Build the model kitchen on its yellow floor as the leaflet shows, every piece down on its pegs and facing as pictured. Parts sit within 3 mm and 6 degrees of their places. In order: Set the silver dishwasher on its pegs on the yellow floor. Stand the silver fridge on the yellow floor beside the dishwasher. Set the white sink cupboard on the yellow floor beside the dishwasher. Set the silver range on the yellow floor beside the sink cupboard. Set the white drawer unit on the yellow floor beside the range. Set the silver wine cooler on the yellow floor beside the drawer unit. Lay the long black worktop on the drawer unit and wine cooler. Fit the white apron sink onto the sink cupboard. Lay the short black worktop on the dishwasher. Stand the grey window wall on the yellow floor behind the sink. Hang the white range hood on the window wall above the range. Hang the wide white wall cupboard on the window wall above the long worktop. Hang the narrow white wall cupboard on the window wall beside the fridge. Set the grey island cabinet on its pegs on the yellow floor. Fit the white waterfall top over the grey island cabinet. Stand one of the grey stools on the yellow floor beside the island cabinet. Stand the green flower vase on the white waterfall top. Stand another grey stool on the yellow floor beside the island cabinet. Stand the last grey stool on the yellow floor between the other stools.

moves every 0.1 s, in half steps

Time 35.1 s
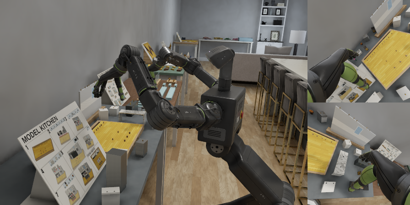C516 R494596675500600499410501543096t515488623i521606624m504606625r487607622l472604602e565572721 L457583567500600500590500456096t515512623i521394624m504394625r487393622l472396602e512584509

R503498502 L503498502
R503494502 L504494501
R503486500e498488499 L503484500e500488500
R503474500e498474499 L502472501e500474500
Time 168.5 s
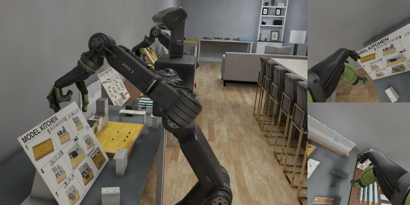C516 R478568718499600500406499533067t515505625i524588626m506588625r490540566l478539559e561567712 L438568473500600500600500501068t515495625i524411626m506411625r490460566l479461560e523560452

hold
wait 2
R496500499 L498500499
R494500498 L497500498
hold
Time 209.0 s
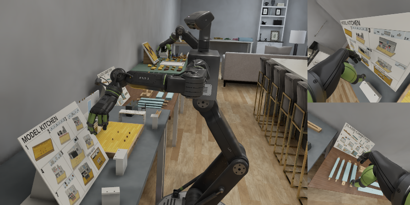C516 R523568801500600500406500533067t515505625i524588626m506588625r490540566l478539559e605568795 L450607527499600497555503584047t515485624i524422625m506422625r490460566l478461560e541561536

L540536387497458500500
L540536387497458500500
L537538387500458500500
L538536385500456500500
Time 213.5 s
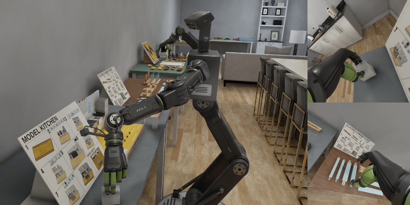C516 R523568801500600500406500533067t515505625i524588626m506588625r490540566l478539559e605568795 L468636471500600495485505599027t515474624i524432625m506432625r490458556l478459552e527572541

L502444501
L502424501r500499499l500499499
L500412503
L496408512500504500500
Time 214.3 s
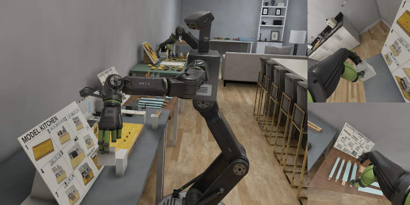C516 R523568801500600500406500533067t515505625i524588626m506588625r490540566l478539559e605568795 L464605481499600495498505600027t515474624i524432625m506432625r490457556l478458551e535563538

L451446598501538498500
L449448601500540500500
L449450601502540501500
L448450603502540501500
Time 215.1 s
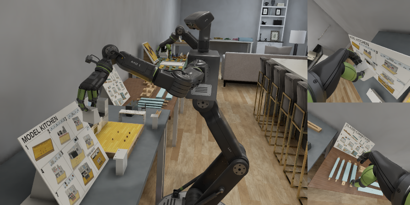C516 R522568801500600500406500533067t515505625i524588626m506588625r490540566l478539559e605568795 L440581527497600496558505582027t515474624i524432625m506432625r490457556l478458551e528561540

L450448599500538500500
L449448601500540500500
L450448599502540501500
L450450599503540500500
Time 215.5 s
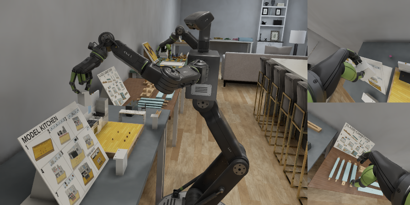C516 R522568801500600500406500533067t515505625i524588626m506588625r490540566l478539559e605568795 L428570549496600497579505561027t515474624i524432625m506432625r490457556l478458551e517560546

L450450599500540500500
L454456594500536500500
L457466590500534500500e454482541
L466494569502528501500e473488525
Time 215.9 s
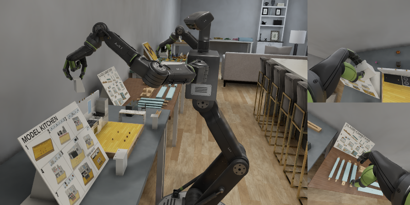C516 R522568801500600500406500533067t515505625i524588626m506588625r490540566l478539559e605568795 L419563568496600498592504539027t515474624i524432625m506432625r490457556l478458551e504556555

L478522546502520501500e488506511
L488546524502510501500
L497556508500504500500
L503546500
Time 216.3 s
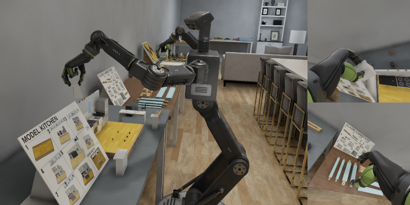C516 R522568801500600500406500533067t515505625i524588626m506588625r490540566l478539559e605568795 L415572575496600499595504530027t515474624i524432625m506432625r490457556l478458551e504559556

L504530498
L503512500
hold
hold
hold
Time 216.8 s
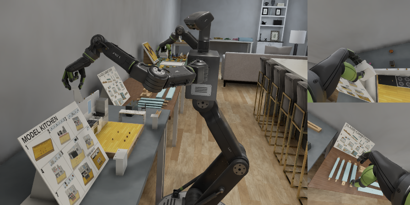C516 R522568801500600500406500533067t515505625i524588626m506588625r490540566l478539559e604568795 L415575575496600499595504530027t515474624i524432625m506432625r490457556l478458551e505561555

hold
hold
L502498497
L503498495
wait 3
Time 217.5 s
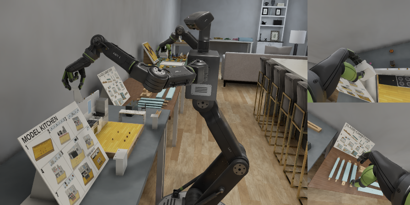C516 R522568801500600500406500533067t515505625i524588626m506588625r490540566l478539559e604568795 L416575574496600499595504530027t515474624i524432625m506432625r490457556l478458551e505561554

B496500500
B484500500
B469499500
L517490497500500503500 B458499501
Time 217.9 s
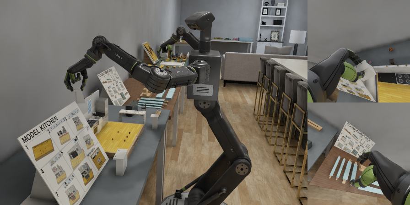C516 R527569800501600500406501533067t515505625i524588626m506588625r490540566l478539559e612568794 L420577573497600499595504530027t516474624i524432625m506432625r490457556l478458551e512561553

B455499501
B459499500
B471499500
B488500500
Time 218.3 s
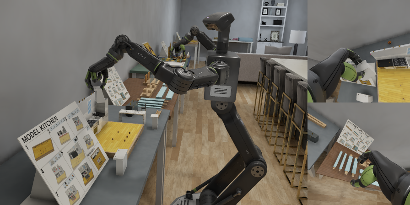C516 R549568797499600500406499533067t515505625i524588626m506588625r490540566l478539559e628568792 L443574570494600499595506530027t515474624i524432625m506432625r490457556l478458551e529561551

hold
hold
hold
hold
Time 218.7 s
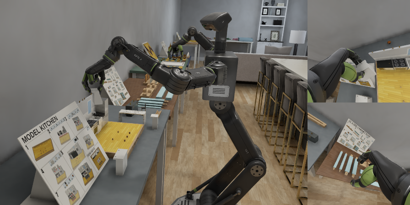C516 R544569798501600500406501533067t515505625i524588626m506588625r490540566l478539559e628568792 L438576571496600499595504530027t516474624i524432625m506432625r490457556l478458551e529561551

hold
hold
hold
hold
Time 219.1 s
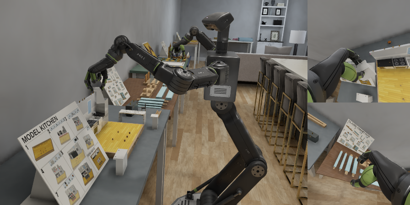C516 R547568797500600500406500533067t515505625i524588626m506588625r490540566l478539559e628568792 L440575570495600499595505530027t515474624i524432625m506432625r490457556l478458551e529561551

hold
hold
hold
hold
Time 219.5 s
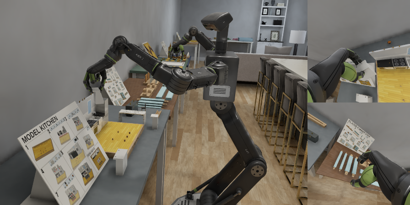C516 R546568797500600500406500533067t515505625i524588626m506588625r490540566l478539559e628568792 L440575571495600499595505530027t515474624i524432625m506432625r490457556l478458551e529561551

hold
hold
L495498511500504500500
L488496528500510500500
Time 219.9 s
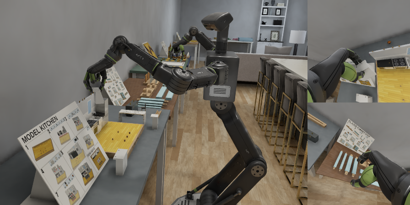C516 R546568797500600500406500533067t515505625i524588626m506588625r490540566l478539559e628568792 L439575571495600499596505529027t515474624i524432625m506432625r490457556l478458551e529561551

L477496550500520500500
L465496571500528500500
L455496588500536500500
L450496599500540500500
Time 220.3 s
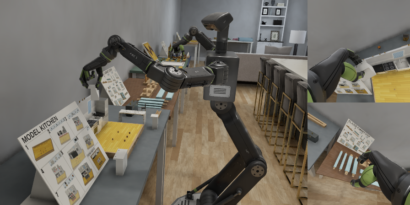C516 R546568797500600500406500533067t515505625i524588626m506588625r490540566l478539559e628568792 L432575586496600500600504509027t515474624i524432625m506432625r490457556l478458551e521560559

L456502591500536500500
L463508577500530503500
L476512552500520503500
L486516527500512500500
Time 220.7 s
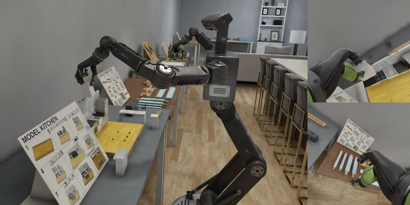C516 R546569798500600500406500533067t515505625i524588626m506588625r490540566l478539559e628568792 L423577604495600500599505486027t516474624i524432625m506432625r490457556l478458551e513560571

L496512509
L502508501502502501500
hold
L502500497
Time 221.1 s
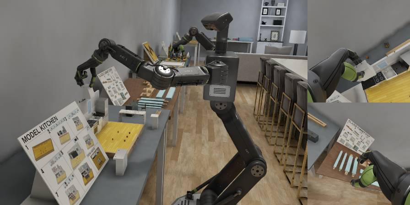C516 R546568797500600500406500533067t515505625i524588626m506588625r490540566l478539559e628568792 L422579605495600501599505484027t515474624i524432625m506432625r490457556l478458551e512562572

hold
hold
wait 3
L501498498
L500498500501502498500
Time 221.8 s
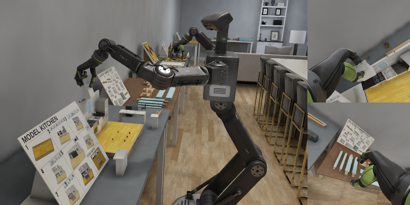C516 R546568798500600500406500533067t515505625i524588626m506588625r490540566l478539559e628568792 L422580605496600501599505483027t515474624i524432625m506432625r490457556l478458551e512562572

L497500500
L498504499503502500500
L500510497
L500514497
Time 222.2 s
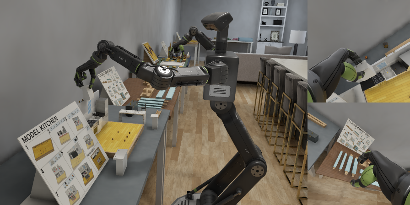C516 R546568798500600500406500533067t515505625i524588626m506588625r490540566l478539559e628568792 L421582606496600502598504482027t515474624i524432625m506432625r490457556l478458551e512562572

L501514498
L502514497
L502516497e502500494
L503518500e505504493
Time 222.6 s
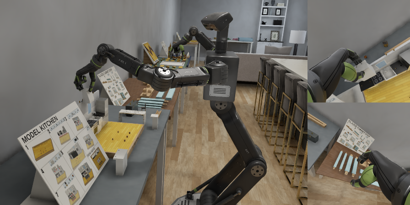C516 R546568798500600500406500533067t515505625i524588626m506588625r490540566l478539559e628568792 L421585605496600502598504482027t515474624i524432625m506432625r490457556l478458551e512563571

L503516500
L504518498
L501514498
L501516498
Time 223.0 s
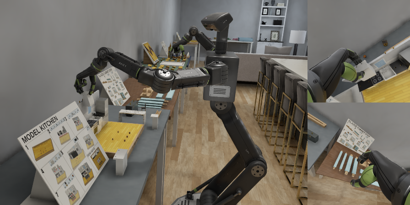C516 R546568798500600500406500533067t515505625i524588626m506588625r490540566l478539559e628568792 L421589606496600502598504482027t515474624i524432625m506432625r490457556l478458551e513565570

L501516498
L502516497
L504512498
L503506500
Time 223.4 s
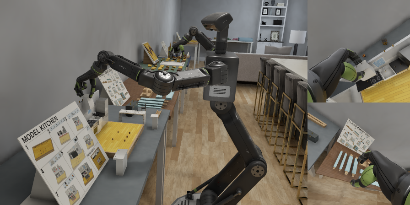C516 R546568797500600500406500533067t515505625i524588626m506588625r490540566l478539559e628568792 L421593606496600502598504482027t515474624i524432625m506432625r490457556l478458551e513567570

L501502498
hold
hold
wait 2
L500498500500500497500
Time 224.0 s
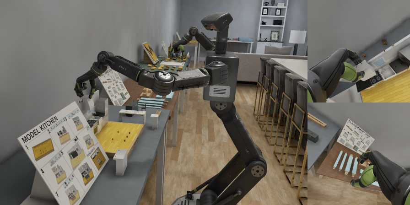C516 R546568798500600500406500533067t515505625i524588626m506588625r490540566l478539559e628568792 L421593605496600502598504482027t515474624i524432625m506432625r490457556l478458551e513568570

L498498499
L497500498500502497500
L498502499
L500504500
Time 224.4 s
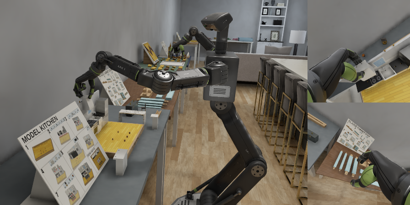C516 R546568798500600500406500533067t515505625i524588626m506588625r490540566l478539559e628568792 L420594606499600502598502481027t515474624i524432625m506432625r490457556l478458551e512567572

L501506498
L502506497
L502504497
hold
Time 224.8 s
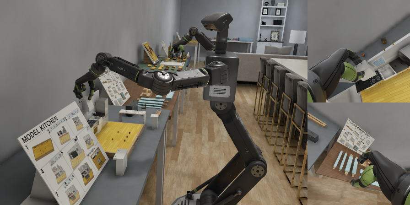C516 R546568798500600500406500533067t515505625i524588626m506588625r490540566l478539559e628568792 L420596605498600502598502481027t516474624i524432625m506432625r490457556l478458551e512568572

hold
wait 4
L503500500t501480494
L503502500
L504504498500500503500
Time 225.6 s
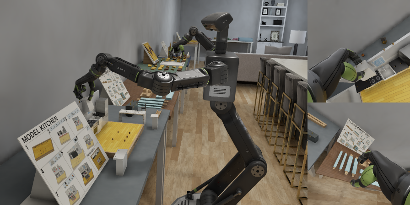C516 R546568798500600500406500533067t515505625i524588626m506588625r490540566l478539559e628568792 L420596606498600502598502481027t515474624i524432625m506432625r490457556l478458551e512568572

L504504498
hold
L502498497502500501500
hold
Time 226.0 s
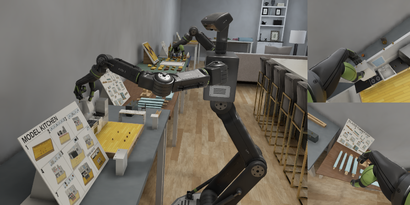C516 R546568798500600500406500533067t515505625i524588626m506588625r490540566l478539559e628568792 L420597605497600503598504481027t515474624i524432625m506432625r490457556l478458551e513569570

hold
Lt500485496i499508498m500508497
Lt500495499i500503499m500503499
Lt500501500i500499500m500499500
Lt500503500i500496500m500497500
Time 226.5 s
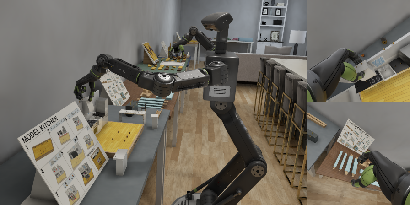C516 R546568798500600500406500533067t515505625i524588626m506588625r490540566l478539559e628568792 L420597605497600503598504481028t515476624i524432625m506432625r490457556l478458551e513569570

Lt500504500i500495500m500495500
Lt500508500i500491500m500491500r500500503l500501504
Li500494500m500493500r500501503l500501503
Lt500504500m500496500r500502507l501502506
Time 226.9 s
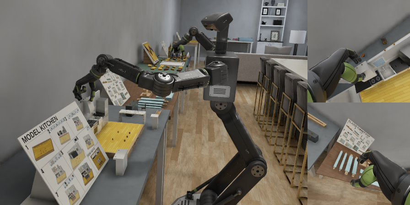C516 R546568798500600500406500533067t515505625i524588626m506588625r490540566l478539559e628568792 L420597605497600503598504481042t515482625i524424625m506425625r490458557l478459552e513569570

Lr500501503l501501502
Lr500500502l501502503
Lr500500502l501501503
hold
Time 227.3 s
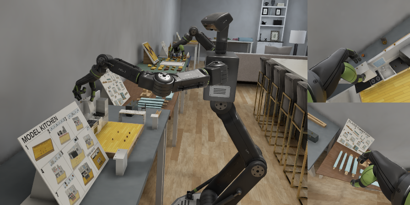C516 R546568798500600500406500533067t515505625i524588626m506588625r490540566l478539559e628568792 L420597605497600503598504481046t515484624i524423625m506423625r490459563l479462558e513569570

Lr500500502
Lr500500502
Lr500500502l500499501
Lt500505500i500495500m500495500
L501494498r500501501
L501486498
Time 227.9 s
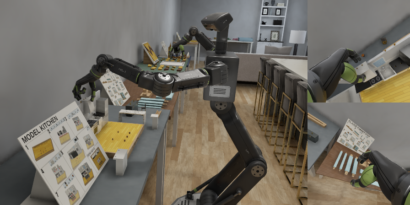C516 R546568798500600500406500533067t515505625i524588626m506588625r490540566l478539559e628568792 L420597605497600503598504481053t515487625i524419625m506419625r490459566l479461560e513569570

L503468500
L504454498
L507444490
L515446479
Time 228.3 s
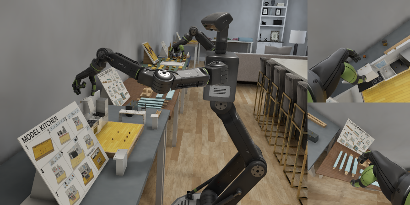C516 R546568798500600500406500533067t515505625i524588626m506588625r490540566l478539559e628568792 L421588605497600503598504481056t515489624i524418625m506418625r490460566l479461560e513565571

L529466459500498500500
L542492439
L556524420500498500500e554516426
L566544405500498500500e572518414
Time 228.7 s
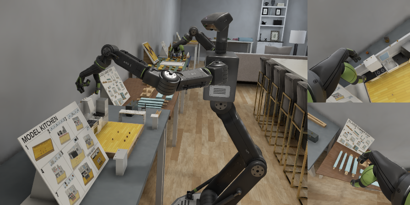C516 R546568798500600500406500533067t515505625i524588626m506588625r490540566l478539559e628568792 L427585596496600502598504482056t515489624i524418625m506418625r490460566l479461560e520566560

L569554402500498500500
L569556402500498500500
L569554404500498500500
L569554404498498499500
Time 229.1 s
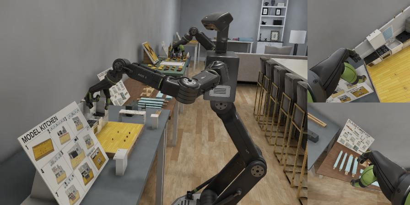C516 R546568797500600500406500533067t515505625i524588626m506588625r490540566l478539559e628568792 L444599571496600502599504484056t515489624i524418625m506418625r490460566l479461560e540569543

L569552404498498499500
L567552403500498500500
L569554402500496500500
L568554406
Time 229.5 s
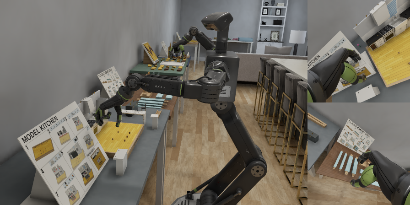C516 R546568797500600500406500533067t515505625i524588626m506588625r490540566l478539559e628568792 L459611550496600501599504486056t515489624i524418625m506418625r490460566l479461560e559565534

L561554416
L550552428500498500500
L535546449
L522536469
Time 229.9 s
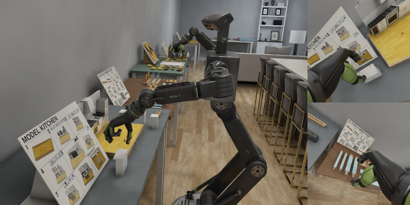C516 R546568797500600500406500533067t515505625i524588626m506588625r490540566l478539559e628568792 L470622534496600501599504488056t515489624i524418625m506418625r490460566l479461560e569559532

L509522487
L502510497
L500504500
hold
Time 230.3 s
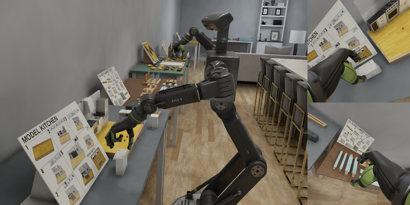C516 R546568797500600500406500533067t515505625i524588626m506588625r490540566l478539559e628568792 L471626532496600501599504488056t515489624i524418625m506418625r490460566l479461560e569559532

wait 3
L500500503
L499500504
hold
hold
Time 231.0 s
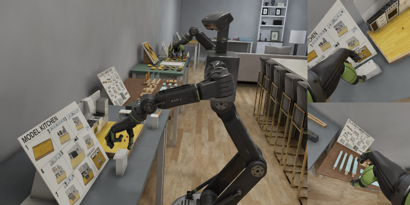C516 R546568797500600500406500533067t515505625i524588626m506588625r490540566l478539559e628568792 L471626533496600501599504488056t515489624i524418625m506418625r490460566l479461560e569559532

hold
L499506502t500494500i500505500m500505500
L499514502500498500500
L499526502t500494500i500505500m500505500
L499532502500498500500t500496500i500505500m500505500
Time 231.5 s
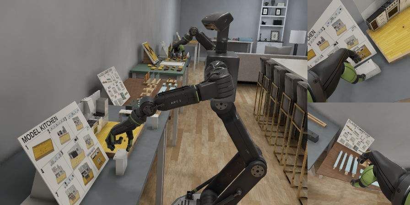C516 R546568797500600500406500533067t515505625i524588626m506588625r490540566l478539559e628568792 L471628533496600501599504488047t515484625i524422625m506422625r490460566l479461560e568560532

L499528502t500496500i500505500m500505500
L499518502t500496500i500505500m500505500
L500508500t500501500i500505500m500505500
Lt500499500i500501500m500501500
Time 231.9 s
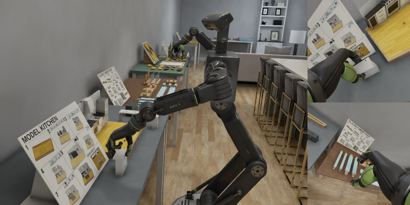C516 R546568797500600500406500533067t515505625i524588626m506588625r490540566l478539559e628568792 L470634533496600501599504489039t515481625i524427625m506427625r490460566l479461560e567562532

L500500500t501490498i499503499m500503499r500500499l500500499
Lt502480496i499506499m500506498r500500497l500500497
Lt502476494i499509498m500509497
Lt501479495i499510498r500500497l501499497
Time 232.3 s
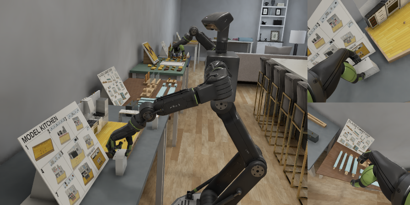C516 R546568797500600500406500533067t515505625i524588626m506588625r490540566l478539559e628568792 L470634533496600501599504489037t515480624i524428625m506428625r490460564l478461558e567562532

Lt501479495i499512498m499511497r500500497l501499498
Ll501499498
Lr500500497l500500498
hold
Lt502478495r500499497l500500498
hold
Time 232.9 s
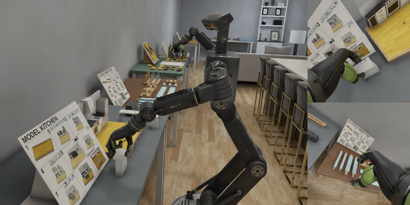C516 R546568797500600500406500533067t515505625i524588626m506588625r490540566l478539559e628568792 L470634533496600501599504489036t515479624i524428626m506428625r490460558l479460553e567562532

Lr500499498l500499498
hold
L500492503
L500484507r500499499l500499499
L495468521
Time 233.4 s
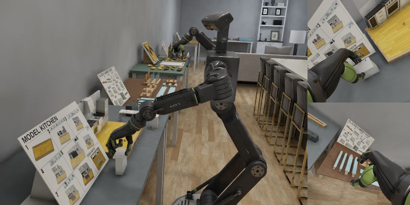C516 R546568797500600500406500533067t515505625i524588626m506588625r490540566l478539559e628568792 L470633534496600501599504489036t515479624i524428626m506428625r490459557l478459552e567561532

L490454539
L481440565500502500500i499511497r499498499
L478430584
L471428597500502500500
